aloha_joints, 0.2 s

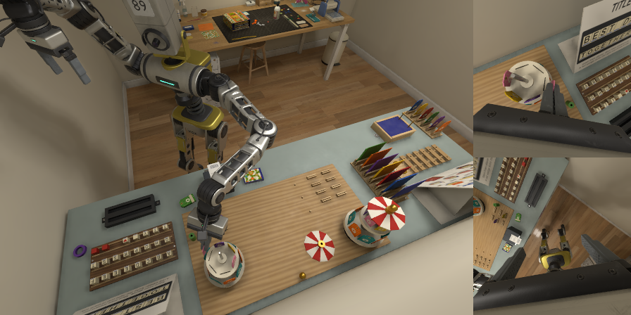R joints 154 1 -130 47 -23 115 -143, 398 -66 565, 0 0 -100, 0 -100 0, 110. L joints 86 62 -78 75 -104 69 20, 590 448 216, 49 5 -87, 11 -99 0, 1. Torso joints 468. Base. Camera 682 619 921, -51 -27 -82, -44 90 -2
[1.495, 1.090, -1.367, 1.310, -1.808, 1.206, 0.344, 0.01, 2.693, 0.022, -2.263, 0.816, -0.393, 2.008, -2.493, 1.00, 0.468, 0.000, 0.000, 0.000]

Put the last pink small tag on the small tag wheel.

[1.470, 1.082, -1.372, 1.269, -1.838, 1.162, 0.377, 0.00, 2.693, 0.022, -2.263, 0.817, -0.392, 2.008, -2.493, 1.00, 0.468, 0.000, 0.000, 0.000]
